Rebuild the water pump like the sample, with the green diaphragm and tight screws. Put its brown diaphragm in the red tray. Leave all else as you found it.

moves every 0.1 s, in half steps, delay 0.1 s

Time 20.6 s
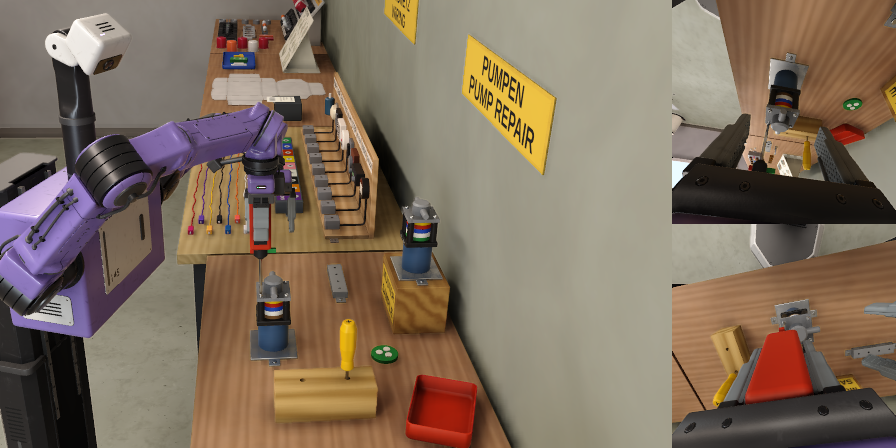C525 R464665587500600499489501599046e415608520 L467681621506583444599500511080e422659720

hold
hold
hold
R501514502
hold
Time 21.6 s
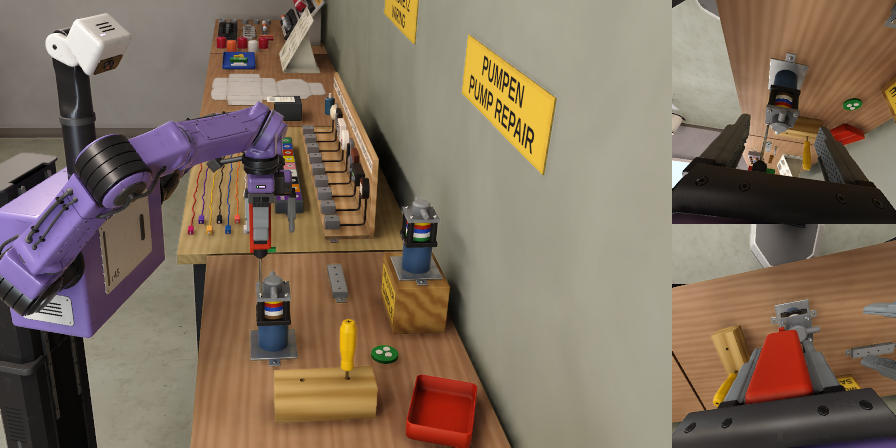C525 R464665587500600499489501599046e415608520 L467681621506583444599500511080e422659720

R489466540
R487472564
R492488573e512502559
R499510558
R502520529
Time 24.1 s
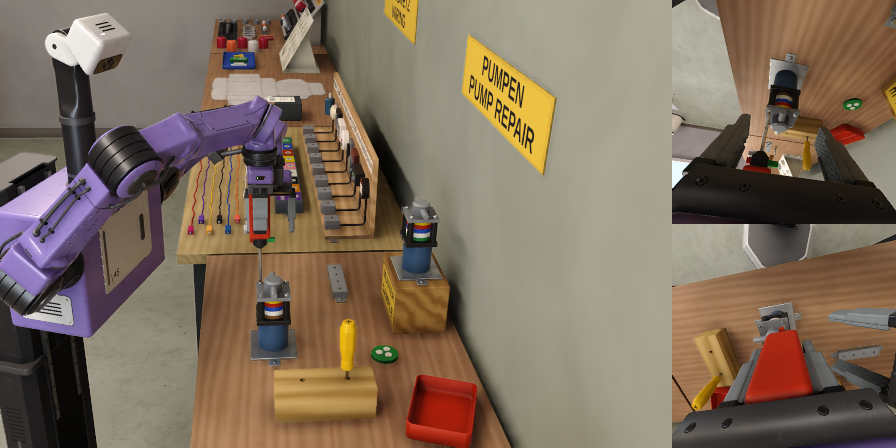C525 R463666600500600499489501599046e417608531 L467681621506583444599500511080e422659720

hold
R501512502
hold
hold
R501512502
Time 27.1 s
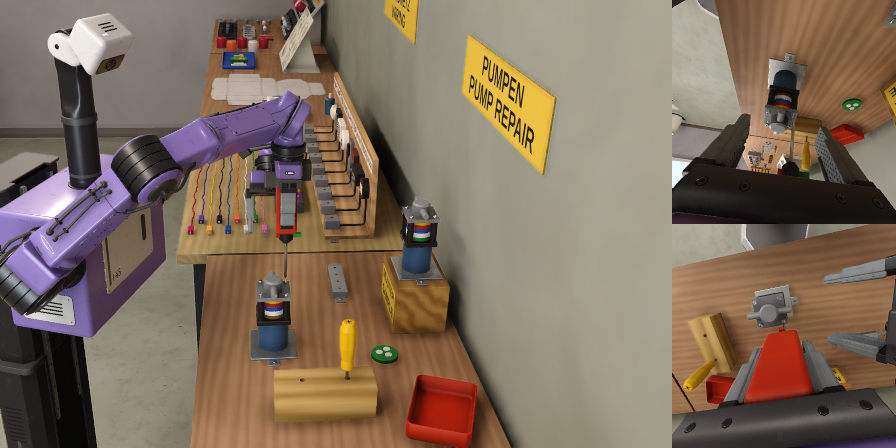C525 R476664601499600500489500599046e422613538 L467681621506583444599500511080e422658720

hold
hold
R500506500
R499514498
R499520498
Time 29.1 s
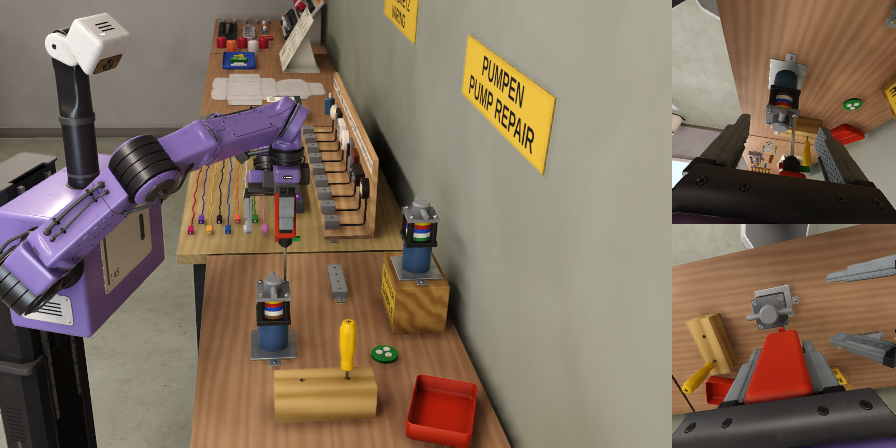C525 R476666601500600499489501599046e422613537 L467681621506583444599500511080e422659720

R503512501
hold
hold
hold
hold
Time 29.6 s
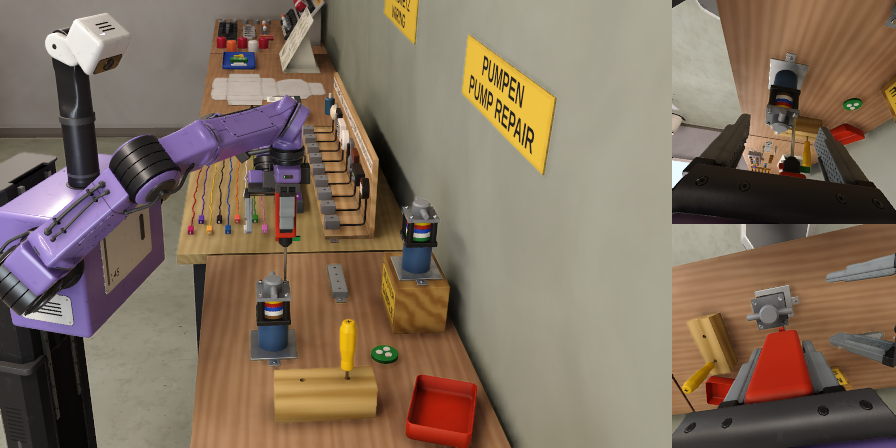C525 R476665601499600499489501599046e422614538 L467681621506583444599500511080e422659720

R501512502
hold
hold
hold
hold
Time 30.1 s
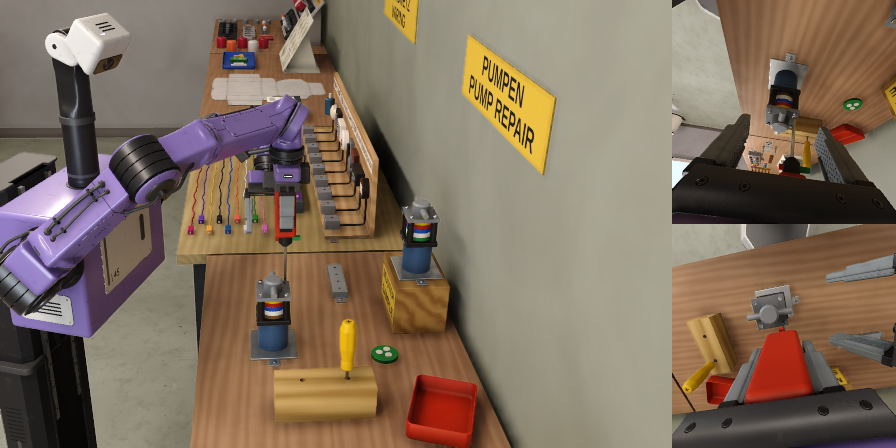C525 R476665601499600499489501599046e422613538 L467681621506583444599500511080e422658720

hold
hold
hold
R502514499
R502512499
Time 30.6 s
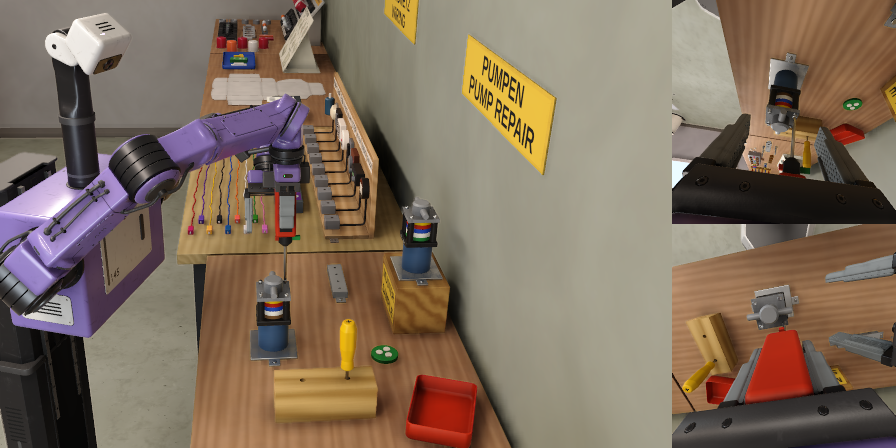C525 R476665601500600499489501599046e422613538 L467681621506583444599500511080e422658720

R502502499
R501490497
R507478483
R510466463
R508472438e496492453
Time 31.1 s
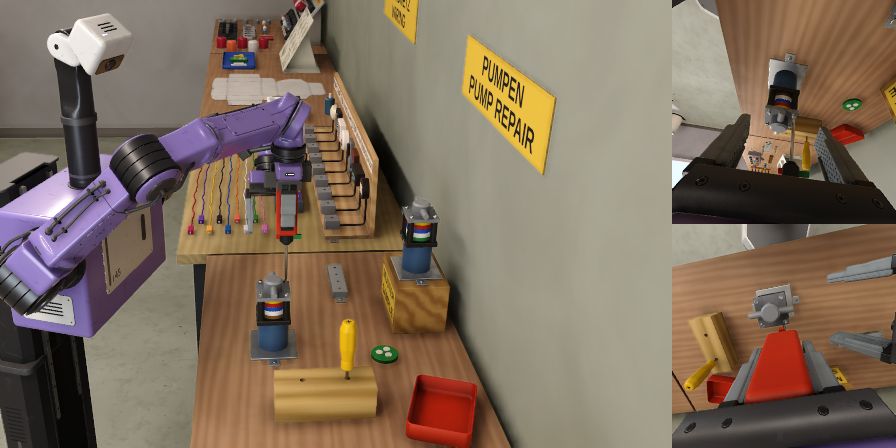C525 R477663600499600499489501599046e422613538 L468681621506583444599500511080e422659720

R503488425
R500510441
R499520468
R498516494
R499506503
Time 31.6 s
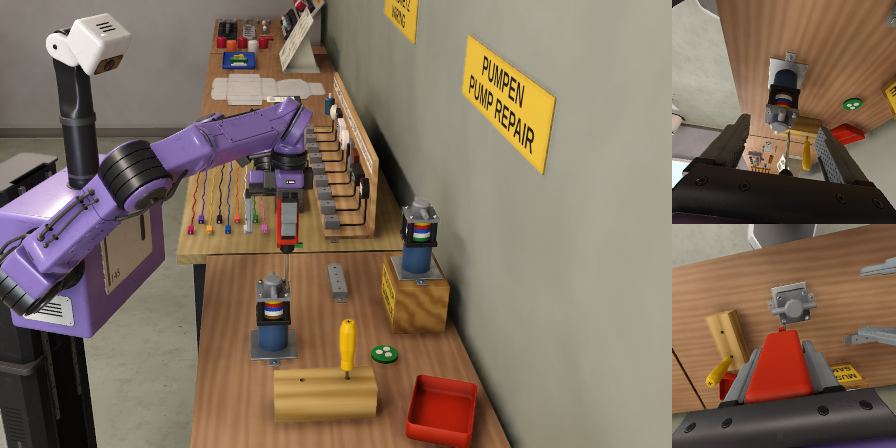C525 R478663588499600500489500599046e421612527 L467681620506583445599500511080e422658720

hold
hold
hold
hold
R498506501
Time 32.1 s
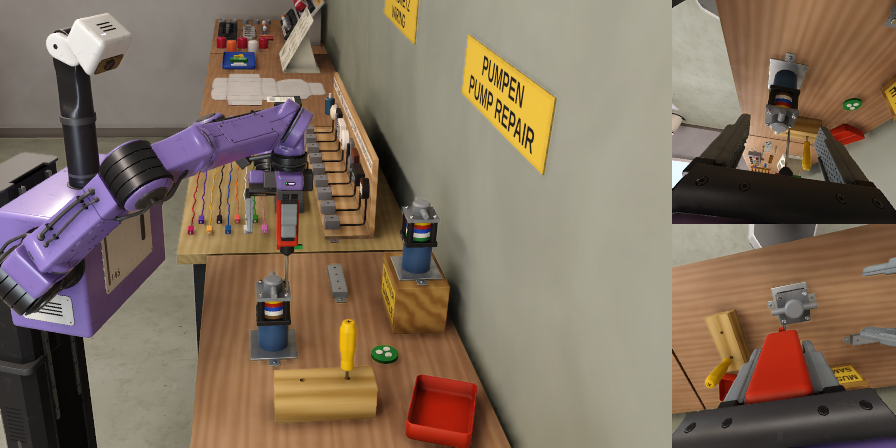C525 R478664588499600499489501599046e421612527 L467681620506583444599500511080e422658720

R498514501
R497522499
R499520496
R497514499
R500514500
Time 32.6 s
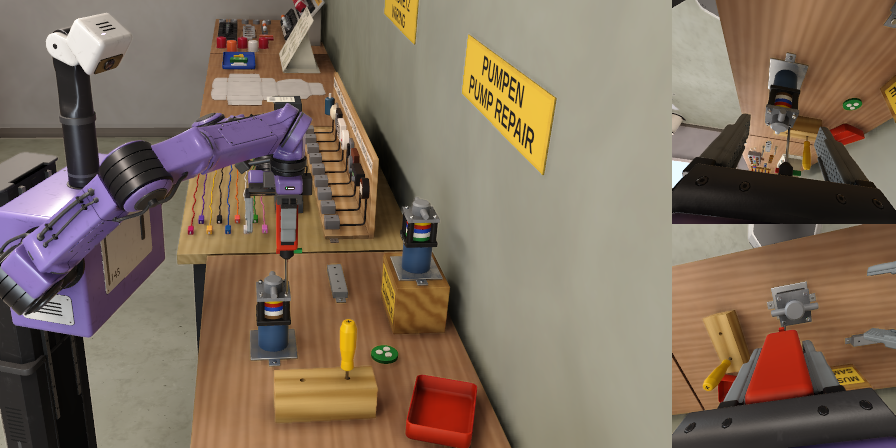C525 R477666588500600499489501599046e421612527 L467681621506583444599500511080e422658720

hold
hold
hold
hold
R500512500
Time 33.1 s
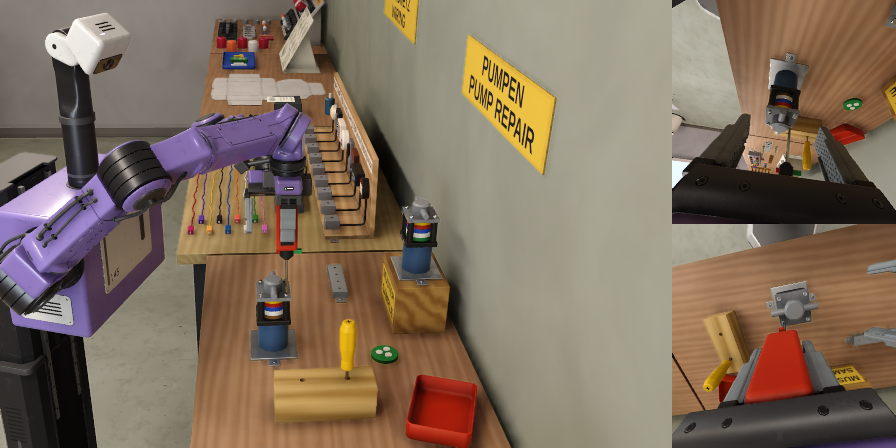C525 R477666588500600499489501599046e421612526 L467681621506583444599500511080e422658720

hold
hold
hold
R500512500
hold
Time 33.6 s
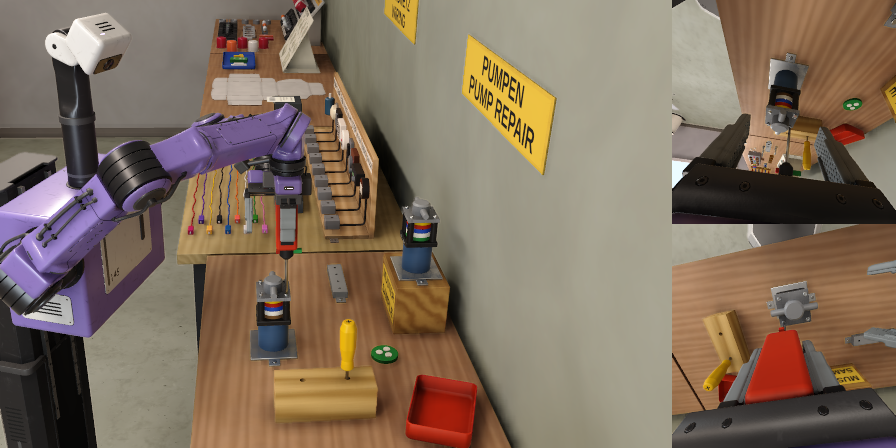C525 R477666588500600499489501599046e421612526 L467681621506583444599500511080e422658720

hold
R502512499
hold
R500512500
R500512500
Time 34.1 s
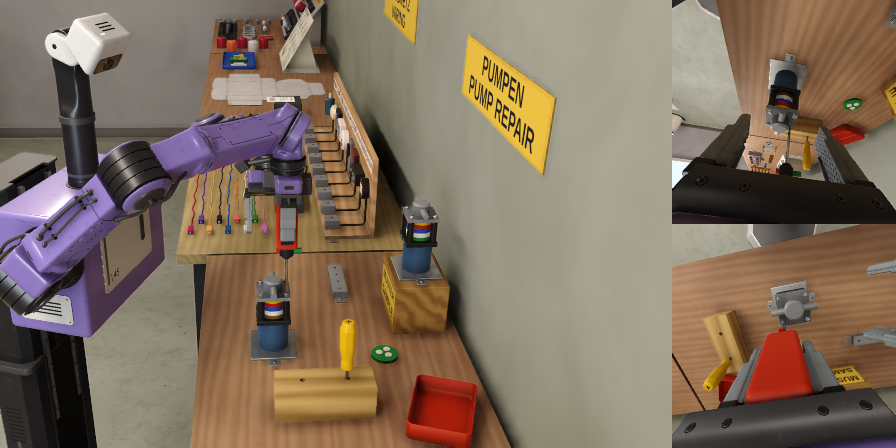C525 R477665588500600500489500599046e421612526 L467681621506583444599500511080e422658720

hold
hold
R500512500
hold
hold
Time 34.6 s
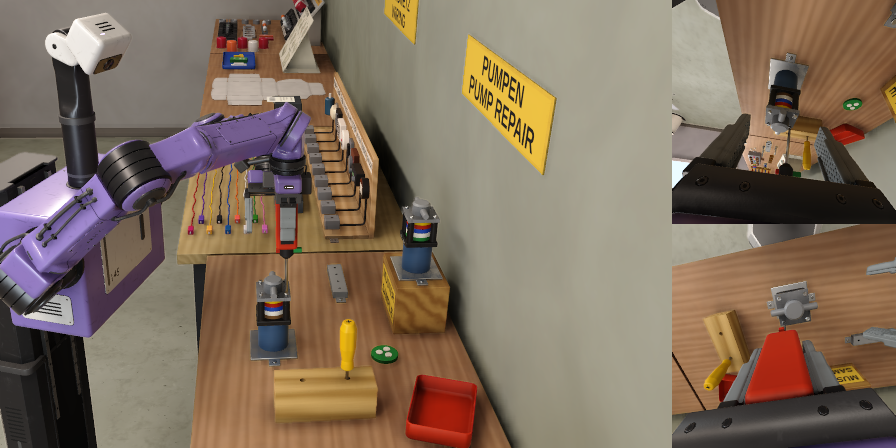C525 R477665588500600500489500599046e421612526 L467681621506583444599500511080e422658720

hold
R502512499
hold
hold
hold
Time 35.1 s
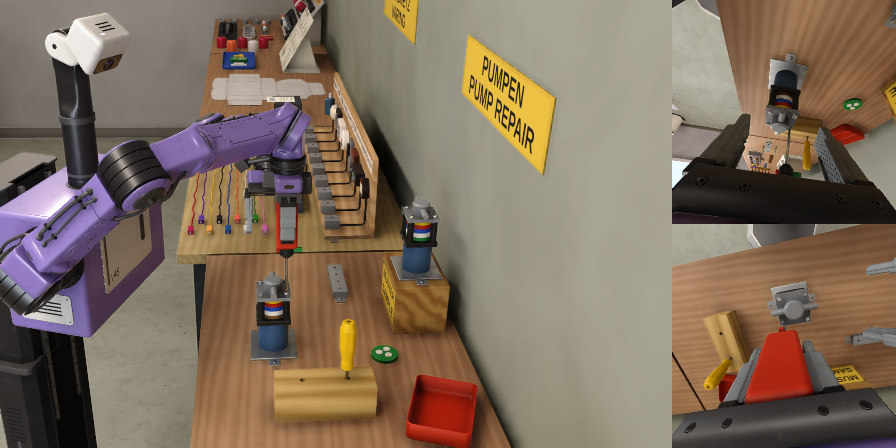C525 R477665588500600500489500599046e421612526 L467681621506583444599500511080e422658720

R500514500
hold
hold
L502500499500500500514
hold
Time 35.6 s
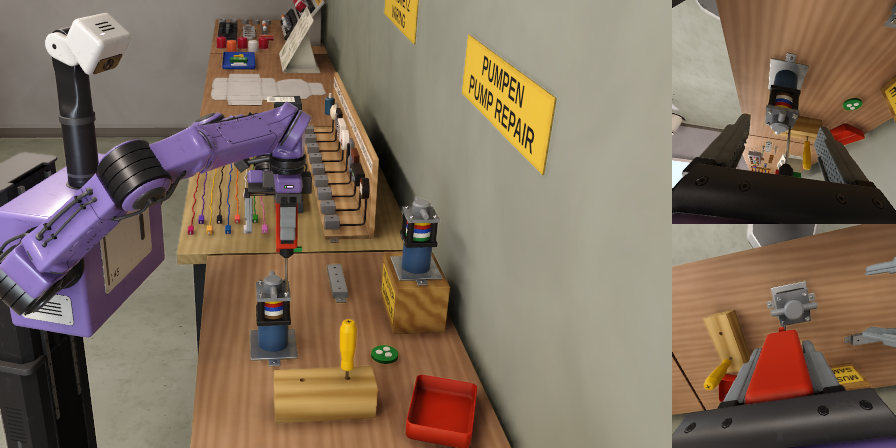C525 R477665588500600500489500599046e421612526 L467681621506583444599500511080e422658720

hold
hold
R500510500
R500498500
R501478496501500502500 L503502497
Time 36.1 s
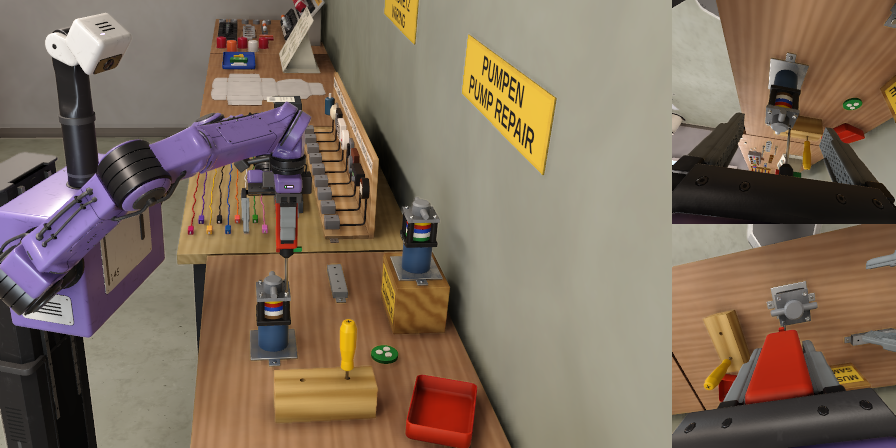C525 R477665588500600500489500599046e421612526 L467680621506583444599500511094e422658720

R500448487505500502500e492494490 L504504492504500501500
R498432469513500502500 L502508482511500502500
R494446441526500501500 L501514468520500503500
R495470413537500504500 L502520453529500503497
R496486399542500506500 L505526441535500503500
